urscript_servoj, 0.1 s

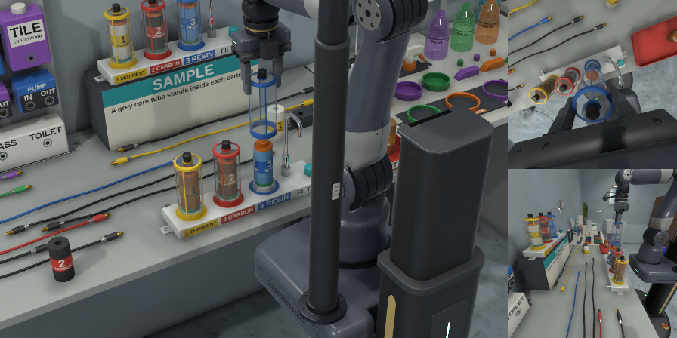R joints -8 -4 100 0 84 -167, 335 37 1089, 0 0 -100, -10 -100 0, 56. Torso joints 461. Base. Camera -965 821 1949, 70 -41 -58, -52 -86 -2
servoj([-0.1310, -0.0649, 1.7406, -0.0010, 1.4665, -2.9139])
rq_move(124)
set_torso([0.461])
set_base([0.000, 0.000, 0.0000])

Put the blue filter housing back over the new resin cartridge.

servoj([-0.1291, -0.0596, 1.7639, -0.0008, 1.4374, -2.9163])
rq_move(146)
set_base([0.000, 0.000, -0.0001])
